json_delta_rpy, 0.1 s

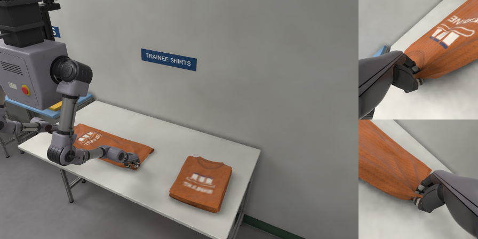R 252 -277 819, 8 0 -100, 100 -1 8, 2, tips 16 43 121, 22 61 125, 5 61 125, -12 56 122, -30 57 109. L 257 317 816, 8 0 -100, -100 0 -8, 1, tips 16 -43 122, 22 -60 125, 5 -59 125, -12 -56 122, -30 -55 109. Base. Camera -662 -1059 1900, 76 38 -53, 46 -89 2

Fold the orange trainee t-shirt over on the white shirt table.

{"right": {"grip": 0.00}, "left": {"grip": 0.00}}
